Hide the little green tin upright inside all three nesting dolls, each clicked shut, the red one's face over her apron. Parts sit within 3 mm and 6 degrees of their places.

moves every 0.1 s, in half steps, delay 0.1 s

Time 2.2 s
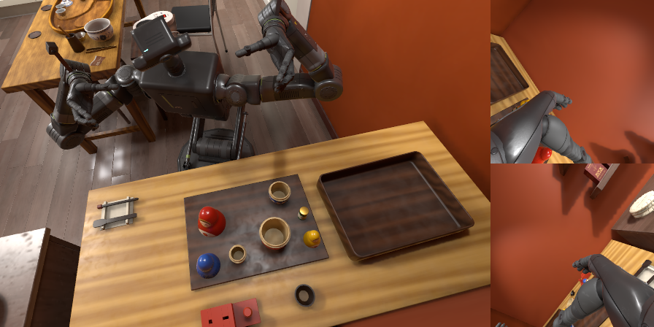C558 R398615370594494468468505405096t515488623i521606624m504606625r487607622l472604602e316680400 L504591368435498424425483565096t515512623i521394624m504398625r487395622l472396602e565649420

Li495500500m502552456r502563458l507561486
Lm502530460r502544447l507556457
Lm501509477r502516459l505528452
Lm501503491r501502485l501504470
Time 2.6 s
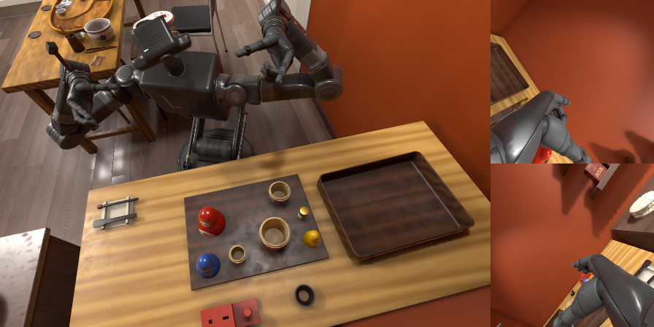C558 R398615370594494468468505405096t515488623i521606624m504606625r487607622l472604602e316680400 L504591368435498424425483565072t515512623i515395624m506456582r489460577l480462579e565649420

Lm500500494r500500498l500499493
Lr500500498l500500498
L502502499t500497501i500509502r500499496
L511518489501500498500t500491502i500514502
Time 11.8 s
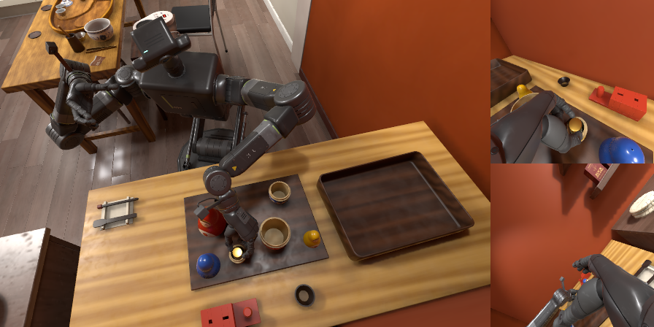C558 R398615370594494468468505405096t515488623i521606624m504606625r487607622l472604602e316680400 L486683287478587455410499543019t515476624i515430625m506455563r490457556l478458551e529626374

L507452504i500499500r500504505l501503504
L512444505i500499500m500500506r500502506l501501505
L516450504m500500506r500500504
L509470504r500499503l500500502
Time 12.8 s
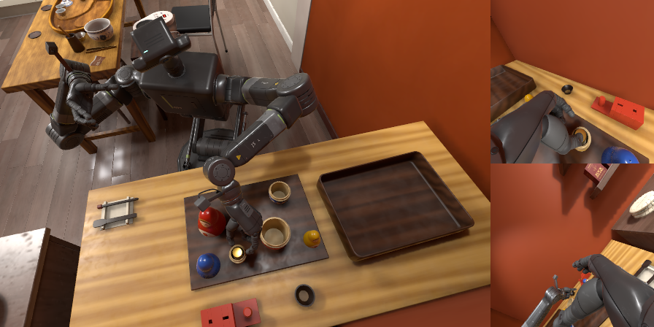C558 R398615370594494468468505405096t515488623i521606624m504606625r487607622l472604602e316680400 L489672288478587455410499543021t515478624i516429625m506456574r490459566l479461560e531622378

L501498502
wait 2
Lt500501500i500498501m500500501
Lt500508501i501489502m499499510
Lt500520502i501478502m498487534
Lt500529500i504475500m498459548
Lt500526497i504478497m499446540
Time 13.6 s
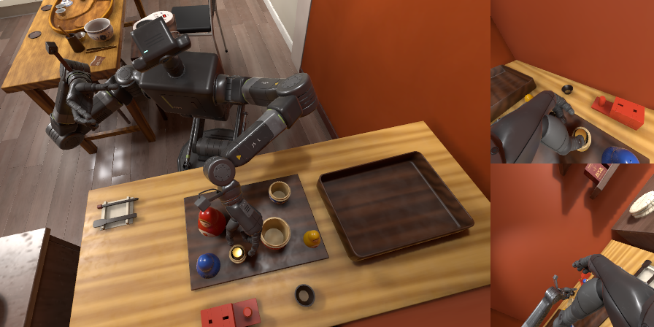C558 R398615370594494468468505405096t515488623i521606624m504606625r487607622l472604602e316680400 L489672288478587455410499543044t515491626i516412628m505452596r490459566l479461560e531622378

Li507487497m502451518
Lm502472502
Lm502487499
hold
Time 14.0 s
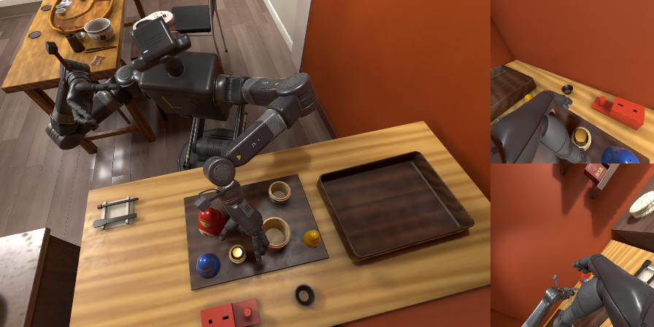C558 R398615370594494468468505405096t515488623i521606624m504606625r487607622l472604602e316680400 L489672288478587455410499543096t515511623i523395625m506397625r490459566l479461560e531622378

Lm500498500
L507488504t500489502i500506501m500507500
L520472507t500483502i500511501m500512500
L543462514t500484501i500513500m500512500
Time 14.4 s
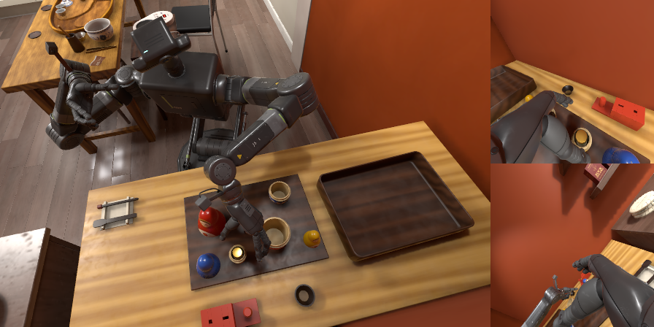C558 R398615370594494468468505405096t515488623i521606624m504606625r487607622l472604602e316680400 L491670288478587455410499543088t515503624i524401626m506400625r490459566l479461560e532622379

L570462521t500488500i500511500m500512500
L590468526t500491500i500511500m500512500
L596476526i500505500m500511500
L596484526t500496500i500504500m500505500
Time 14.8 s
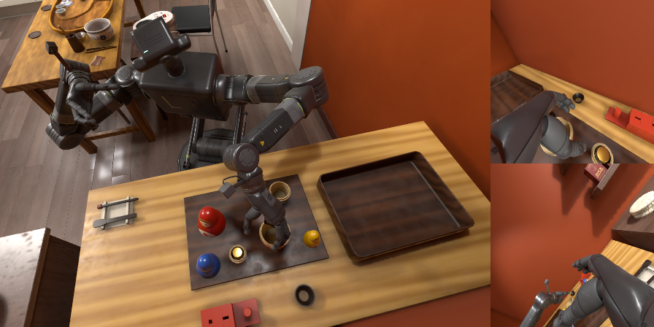C558 R398615370594494468468505405096t515488623i521606624m504606625r487607622l472604602e316680400 L508663293478587455410499543060t515490625i524415626m506415625r490459566l479461560e544625389

L596488526t500499500i500499500m500500499
L598490528t500495500i500502500m500501500l500500499
L598492528t500499500m500502500l500501500
L598496526t500498500m500502500e541556537
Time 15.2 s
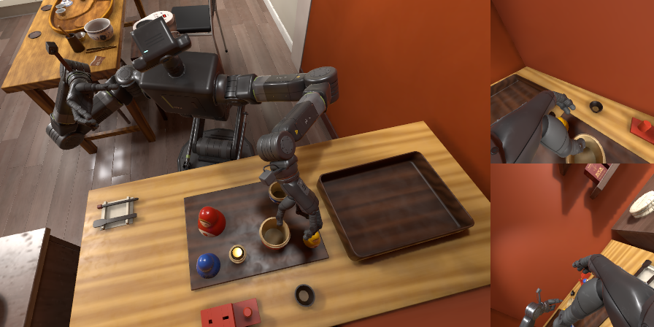C558 R398615370594494468468505405096t515488623i521606624m504606625r487607622l472604602e316680400 L529662299477587455410499544055t515486625i524416625m506417625r490459566l479461559e555635400

L595502523t501493499i500505500m500505500r500500498l500500499e536560534
L579510518t500502500i500502500m500501500r500501500l500499500
L553518511t500503500r500500501
L528518505l500500501
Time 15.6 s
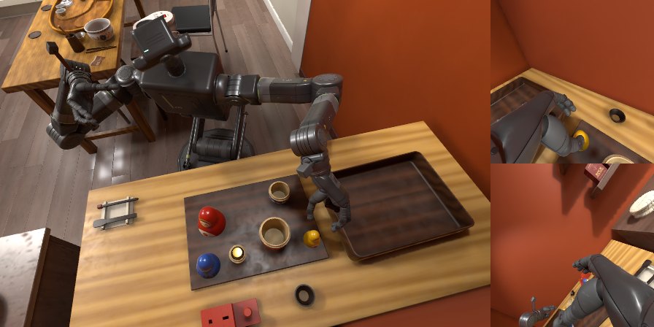C558 R398615370594494468468505405096t515488623i521606624m504606625r487607622l472604602e316680400 L546664302477587456410499544052t515486624i524419625m506419625r490460566l479461559e561646406

hold
hold
hold
hold
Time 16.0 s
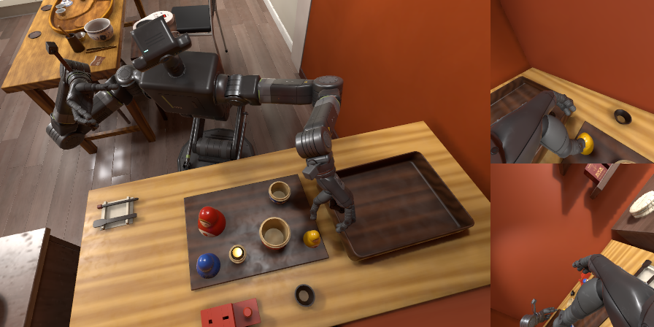C558 R398615370594494468468505405096t515488623i521606624m504606625r487607622l472604602e316680400 L547666302478587455410499543054t515488624i524419625m506419625r490459566l478461560e562647406

hold
L497496503
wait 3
L494516500t500495500i500505500m500505500
L489538497
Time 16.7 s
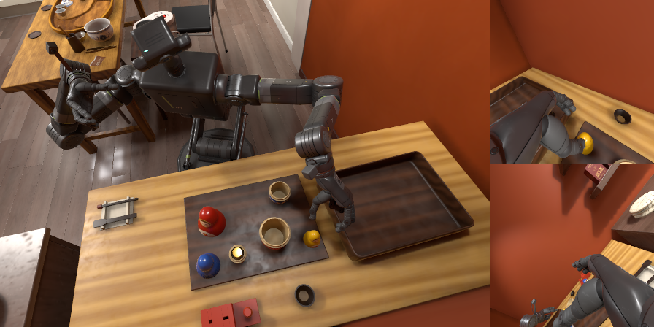C558 R398615370594494468468505405096t515488623i521606624m504606625r487607622l472604602e316680400 L547666302478587455410499543054t515488624i524419625m506419625r490459566l478461560e562647406

L486552495t500495500i500505500m500505500
L486554493t500499500i500501500m500501500
L486556493498502499500t500492499i500504499m500503499r500500499l501500499
L486554495t500499500i500502500m500502500l501500500
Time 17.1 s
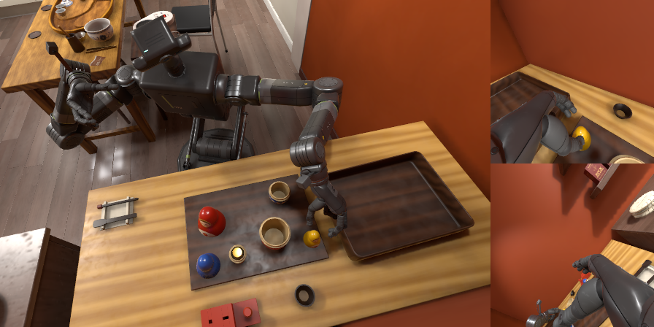C558 R398615370594494468468505405096t515488623i521606624m504606625r487607622l472604602e316680400 L544678300478587455410499543044t515483625i524424625m506424625r490459566l478461560e562650406

L489542497t500494499i500504499m500503499l500500499
L493528496t501486497i499508499m500508499r500500497l500500498
L496514499t500501500i500499500m500499500r500500501l500500501
Li500497501m500498501r500500501l500500501
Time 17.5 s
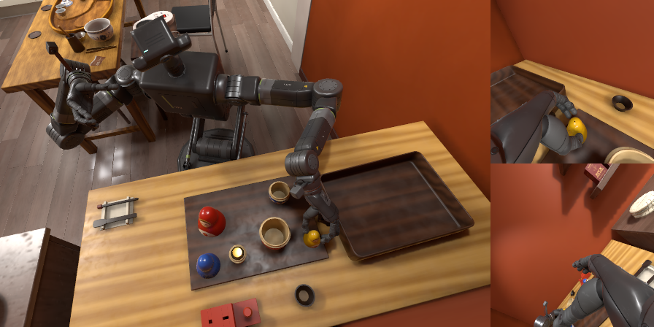C558 R398615370594494468468505405096t515488623i521606624m504606625r487607622l472604602e316680400 L543686299478586455410500544028t515473623i523430624m506429624r490460564l479461558e562651405

Lt499509501m500496501
Lt500499501i500502501m500502501
Lt500491500i500509500m500509500
Lt500496500i500502500m500501500
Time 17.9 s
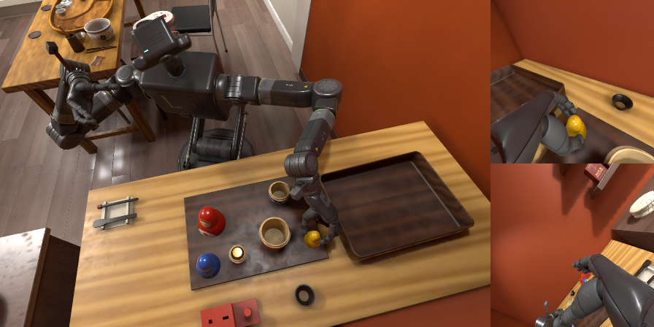C558 R398615370594494468468505405096t515488623i521606624m504606625r487607622l472604602e316680400 L543687299478586455410500544037t515479624i523427626m506427625r490460566l478461560e562651405

Lt501488497i500507498m500506498r500500498l501500498
Lt500501500i500505500m500501500r500501500l501500500
Lt500493499i500506499m500505499l500500499
Lt501483496i499509498m500509497r500500498l500500498
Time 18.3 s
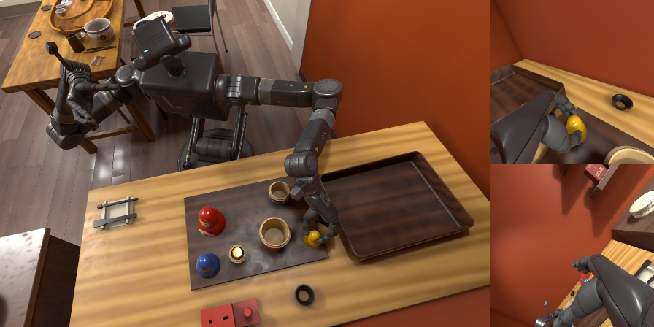C558 R398615370594494468468505405096t515488623i521606624m504606625r487607622l472604602e316680400 L543687299478586455410500544028t515475624i524433626m506431625r490460565l479461559e562651405

Lt503471490i498512496m499513495r500500497
Ll501499497
Lt503472490i498513496m499514495r500500497
Lr500500497l501499498
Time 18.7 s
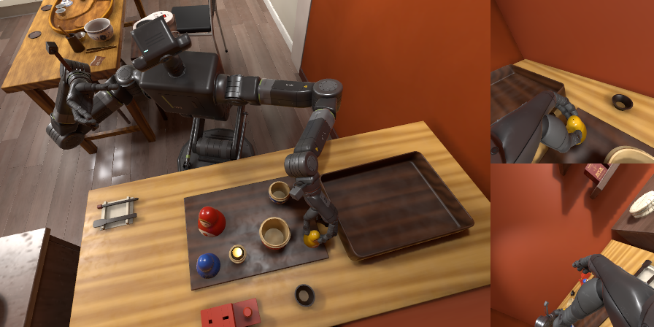C558 R398615370594494468468505405096t515488623i521606624m504606625r487607622l472604602e316680400 L543686299478586455410500544024t515472624i524434625m506432625r490460563l479460556e562651405

Lt502474491l500500498
Lt502477493i499512497m500512496r500500497l500500498
L499496502t501482495i499509498m500510497l500500498
L499486502r500499497l500499498
L496470501l500499498
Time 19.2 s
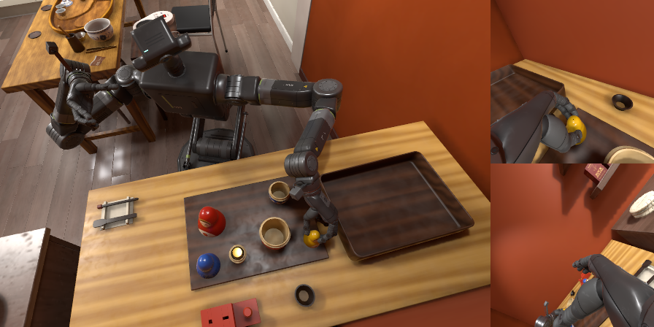C558 R398615370594494468468505405096t515488623i521606624m504606625r487607622l472604602e316680400 L543686299478586455410500544025t515473624i524434625m506432625r491460559l479460553e562651405

L487442499500502500500
L476420496500506500500t502480494i498509497r499499499l500499499
L455412493499512498500
L433418489499516498500
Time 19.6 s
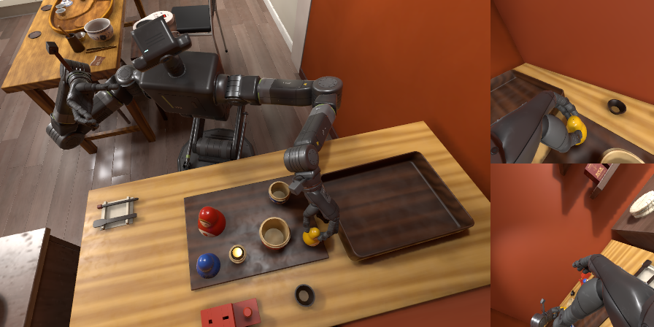C558 R398615370594494468468505405096t515488623i521606624m504606625r487607622l472604602e316680400 L539674298476586455412500547025t515473624i524434625m506432625r490459557l478458551e560643403

L415436485499518498500t502479493i499510497m500511496r500498499e469448467
L402454480499518498500
L397472480499516498500t502478493i499511497
L394482481499516498500t502476492m500512495
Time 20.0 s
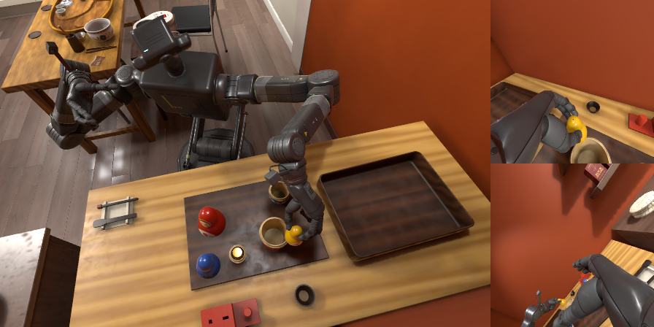C558 R398615370594494468468505405096t515488623i521606624m504606625r487607622l472604602e316680400 L520662294473587459418502558024t515473624i524434625m506432625r490457556l478458551e552632396

L394492481500518500500t502475491i498512496m500513495
L392500481500518500500t502473491i498513496m500514495
L395514480500516500500
L404528482499514498500
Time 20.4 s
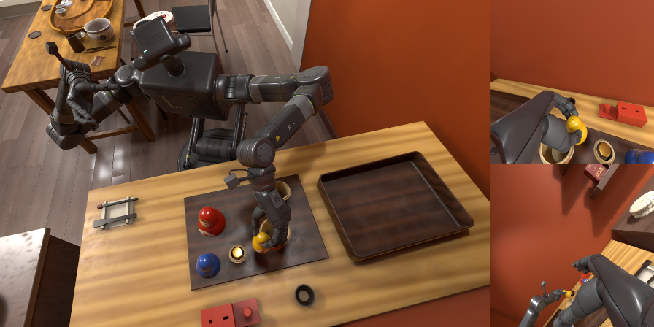C558 R398615370594494468468505405096t515488623i521606624m504606625r487607622l472604602e316680400 L498662290468587463426502567024t515473624i524434625m506432625r490457556l478458551e541624387

L433538489500510500500t502476492i498511497m499513495
L466538497t501480494i498509498m500511496
L490524501i498509497
Lt501482494m500510496
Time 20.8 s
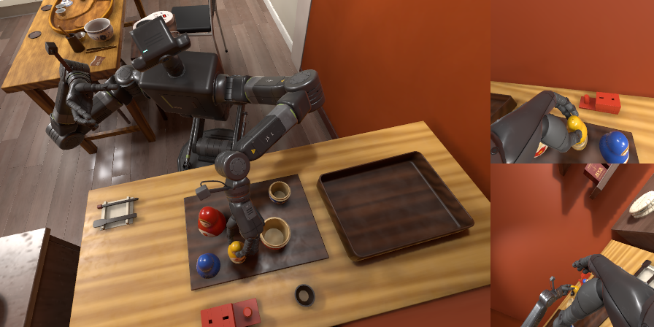C558 R398615370594494468468505405096t515488623i521606624m504606625r487607622l472604602e316680400 L485670287467588465430502571024t515473624i524434625m506432625r490457556l478458551e537624382

Lt501481494i498509497
hold
hold
hold
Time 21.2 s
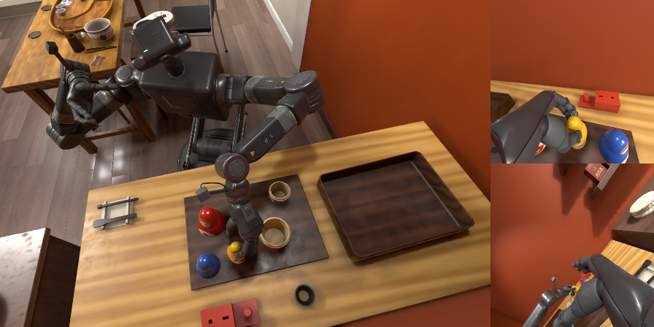C558 R398615370594494468468505405096t515488623i521606624m504606625r487607622l472604602e316680400 L485670287467587465430502571025t515473624i524434625m506432625r490457556l478458551e537624382

hold
L502496501
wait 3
L498506501501500498500
L496516501503500495500
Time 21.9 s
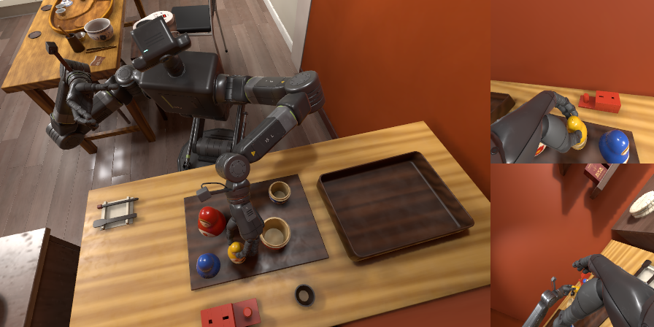C558 R398615370594494468468505405096t515488623i521606624m504606625r487607622l472604602e316680400 L486670287467587465430502571025t515473624i524434625m506432625r490457556l478458551e537624382

L497522503503500495500e494510487
L499522502
L501520502
L501514502
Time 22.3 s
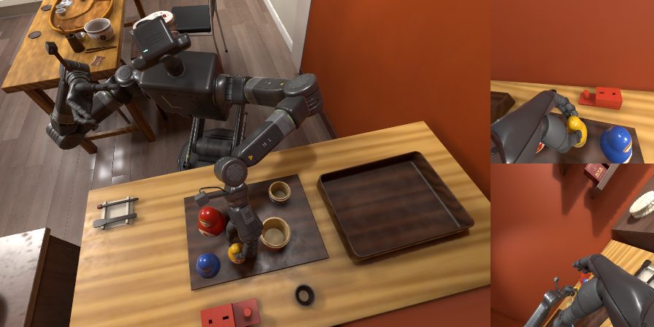C558 R398615370594494468468505405096t515488623i521606624m504606625r487607622l472604602e316680400 L485675287469589466430503571025t515473624i524434625m506432625r490457556l478458551e536626380

L499512502
L499512502
L501512502t502479494m500511497
L501514502t502477492i498511497m500512496
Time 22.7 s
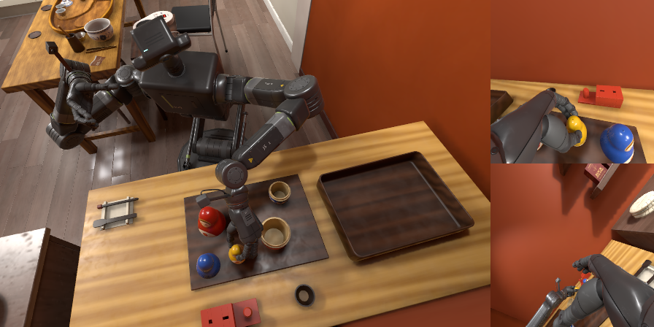C558 R398615371594494468468505405096t515488623i521606624m504606625r487607622l472604602e316680400 L485677287469589466430503571025t515473624i524434625m506432625r490457556l478458551e536626380

L501506502t503474491i498512496m499513495
L501498502t502473490i498513496m499514495
L501488502
L501478502
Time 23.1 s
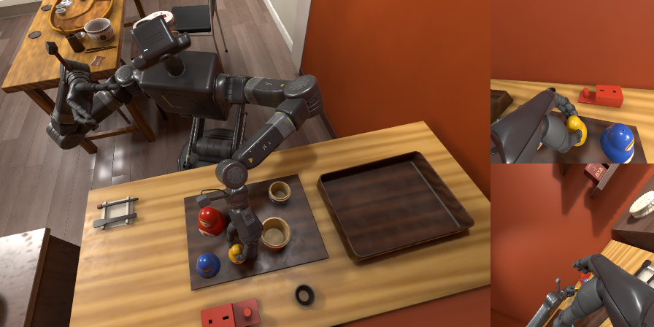C558 R398615370594494468468505405096t515488623i521606624m504606625r487607622l472604602e316680400 L485677287469589466430503572024t515472624i524434625m506432625r490457556l478458551e536626380

Lt502477492i498511497m500513495
L499488504t501482495i499509498m500511497
hold
Lm500511496
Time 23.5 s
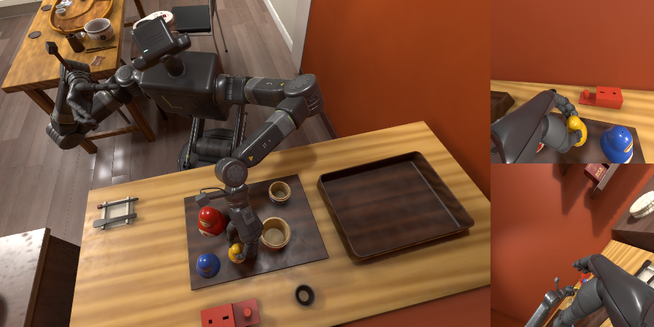C558 R398615370594494468468505405096t515488623i521606624m504606625r487607622l472604602e316680400 L485675287469589466430503571025t515472624i524434625m506432625r490457556l478458551e536625380

hold
L499494502
L499484502
L504468507
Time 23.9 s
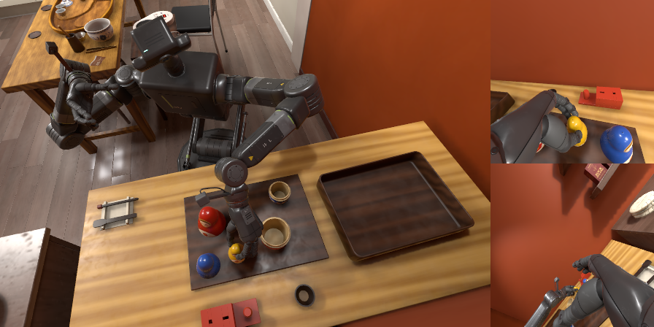C558 R398615370594494468468505405096t515488623i521606624m504606625r487607622l472604602e316680400 L485674287469589466430502571025t515473624i524435625m506432625r490457556l478458551e536625380

L511444518500498500500
L521428534500494500500
L535428553500490500500
L545440569501488498500t501479493
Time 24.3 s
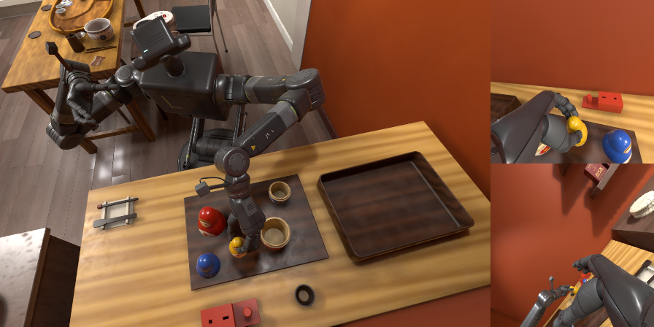C558 R398615370594494468468505405096t515488623i521606624m504606625r487607622l472604602e316680400 L489662292470589465428503569025t515473624i524435625m506432625r490457556l478458551e540622387

L554454579501486498500t502476492i498510497m500511496
L557466582501486498500t502474491i498511497m499513495
L557478584502488499500t503472490i498512496m499514494e553534552
L560484588502488499500
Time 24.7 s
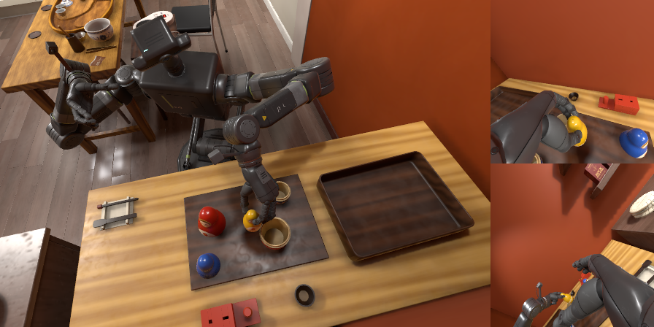C558 R398615370594494468468505405096t515488623i521606624m504606625r487607622l472604602e316680400 L500654308474589463422503562024t515473624i524434625m506432625r490457556l478458551e550625399

L560492588501486498500t502473490
L558498588501486498500
L557512584501488498500
L550526574501490498500
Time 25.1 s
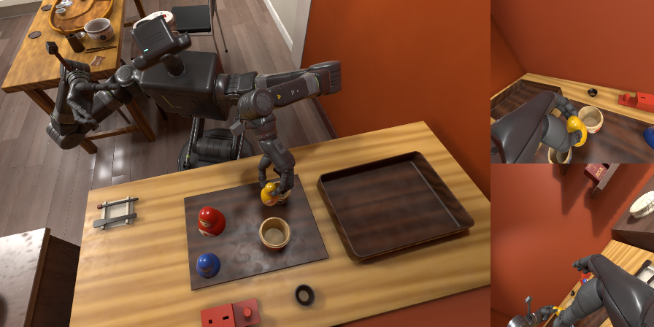C558 R398615370594494468468505405096t515488623i521606624m504606625r487607622l472604602e316680400 L513653327478589460416504555024t515472624i524435625m506432625r490457556l478458551e560638410

L532538550
L515536525
L504520509
hold
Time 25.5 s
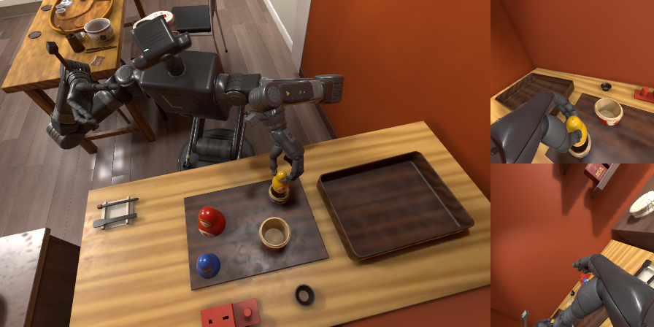C558 R398615370594494468468505405096t515488623i521606624m504606625r487607622l472604602e316680400 L519660335480589460415504552024t515472624i524435625m506432625r490457556l478458551e564650412

L499498504
hold
hold
L500514500498500501500
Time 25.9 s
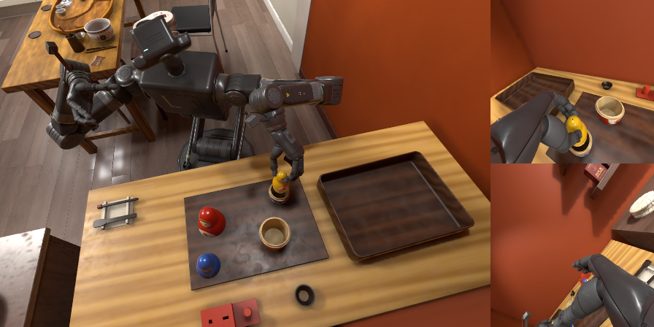C558 R398615370594494468468505405096t515488623i521606624m504606625r487607622l472604602e316680400 L519660335480590460415504552024t515472624i524435625m506432625r490457556l478458551e564650412

L500532500
L501546502498500501500
L499546502
L499542502
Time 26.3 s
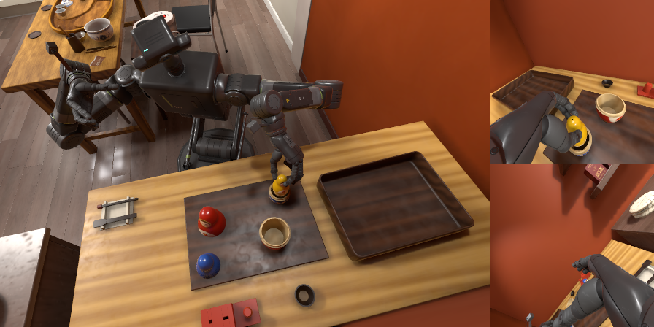C558 R398615370594494468468505405096t515488623i521606624m504606625r487607622l472604602e316680400 L520668335480589459414504552024t515472624i524435625m506432625r490457556l478458551e565658413

L499534502
L499524502
L499516502
L499506502
